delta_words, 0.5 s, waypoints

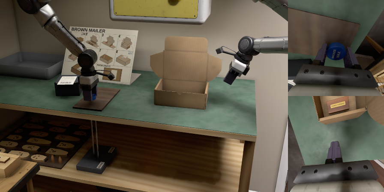R 365 497 1354, -41 91 11, 26 0 97, 0. L -249 577 1386, 0 100 0, -25 0 -97, 49. Base. Camera 1468, 0 39 92, 100 1 0

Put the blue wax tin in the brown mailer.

R right 0 L right 7 up 47 away 4 tipaway 0 close 4 B500500500
